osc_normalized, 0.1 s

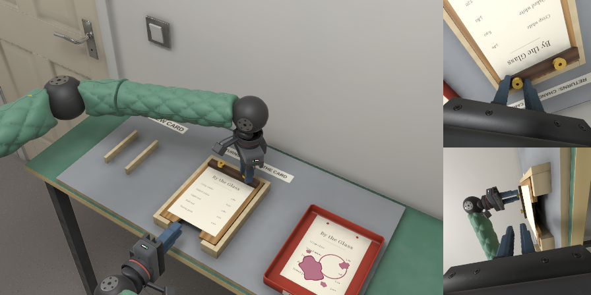R 657 -70 93, 94 34 -4, -4 -1 -100, 13. L 914 -17 78, 0 0 -100, 35 94 0, 26. Base. Camera 331 -679 1026, 43 57 -69, 80 -60 0

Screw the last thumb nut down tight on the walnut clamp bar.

[0.000, 0.000, 0.000, 0.000, 0.000, 0.000, 0.76, 0.000, 0.000, 0.000, -0.002, -0.005, 0.332, 0.52, 0.000, 0.000, 0.000]
